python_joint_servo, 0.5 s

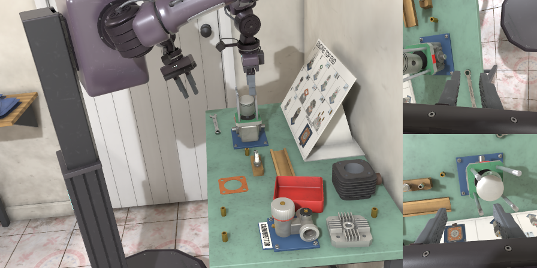R joints 110 24 -116 103 -65 12 13, 466 -64 219, 3 6 -100, 41 91 6, 68. L joints 103 46 -119 144 -54 -23 52, 309 81 190, 22 -29 -93, -77 54 -35, 28. Torso joints 811. Base. Camera -161 -1216 755, 31 83 -47, 91 -41 -11
right.servo_j([1.913, 0.417, -2.026, 1.801, -1.130, 0.215, 0.229])
right.gripper.move(0.068)
left.servo_j([1.790, 0.812, -2.072, 2.509, -0.940, -0.410, 0.905])
left.gripper.move(0.028)
torso.move(0.811)
base.move(0.000, 0.000, 0.000)

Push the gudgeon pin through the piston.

right.servo_j([2.003, 0.773, -2.189, 1.949, -1.135, 0.171, -0.019])
left.servo_j([1.637, 0.512, -2.157, 2.351, -0.568, -0.724, 0.084])
